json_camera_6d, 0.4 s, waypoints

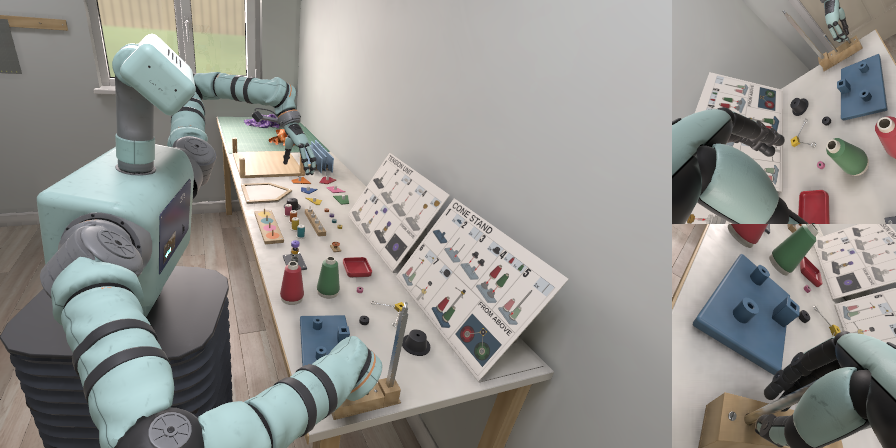R 19 319 771, -7 86 51, 20 -49 85, 12, tips 12 27 104, 20 51 106, 6 51 105. L -109 -162 1098, -8 88 46, -72 -37 59, 81, tips 13 10 103, 18 -89 104, 3 -90 105. Base. Camera 701, 8 -89 -46
{"right": {"position": [0.019, 0.319, 0.771], "rotation": [-0.978, -0.160, 0.137, 0.199, -0.488, 0.850], "gripper": 0.012, "thumb": [0.012, 0.027, 0.104], "index": [0.020, 0.051, 0.106], "middle": [0.006, 0.051, 0.105]}, "left": {"position": [-0.109, -0.162, 1.098], "rotation": [-0.690, 0.282, -0.666, -0.719, -0.371, 0.588], "gripper": 0.081, "thumb": [0.013, 0.010, 0.103], "index": [0.018, -0.089, 0.104], "middle": [0.003, -0.090, 0.105]}, "base": [0.000, 0.000, 0.000]}

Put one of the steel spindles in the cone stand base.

{"right": {"position": [0.019, 0.319, 0.771], "rotation": [-0.978, -0.160, 0.137, 0.199, -0.488, 0.850], "gripper": 0.000, "thumb": [0.012, 0.033, 0.104], "index": [0.020, 0.042, 0.105], "middle": [0.006, 0.044, 0.105]}, "left": {"position": [-0.109, -0.161, 1.098], "rotation": [-0.690, 0.281, -0.667, -0.719, -0.370, 0.588], "gripper": 0.081, "thumb": [0.013, 0.010, 0.103], "index": [0.018, -0.089, 0.104], "middle": [0.003, -0.090, 0.105]}, "base": [0.000, 0.000, 0.000]}
